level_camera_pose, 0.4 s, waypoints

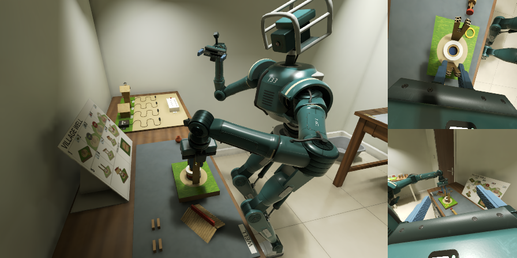R 80 161 1073, -33 7 -94, -93 -20 31, 110. L -1 449 570, -8 94 33, 98 1 22, 26. Base. Camera 1409, -1 48 88, 100 2 0
R520540518467507406407480531110 L500612392492594533598501522026 B500500500

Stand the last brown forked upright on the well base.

L499613393492594533598500522021
